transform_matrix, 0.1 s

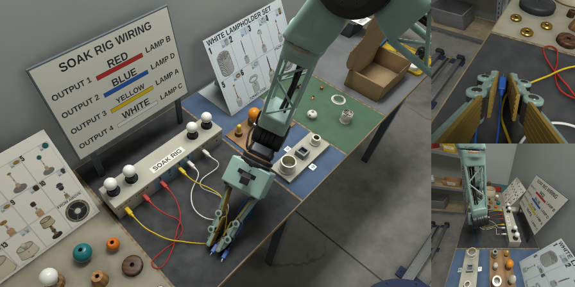R 652 407 31, -17 77 -62, 98 21 0, 19. Base. Camera 375 679 944, 46 -44 -78, -69 -72 0
matrix: -0.129 0.977 -0.171 0.652 0.603 0.214 0.768 0.407 0.787 -0.004 -0.617 0.031; gripper: 0.019
base: 0.000 0.000 0.000

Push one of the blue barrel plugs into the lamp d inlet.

matrix: -0.129 0.978 -0.166 0.652 0.605 0.210 0.768 0.407 0.786 -0.001 -0.619 0.029
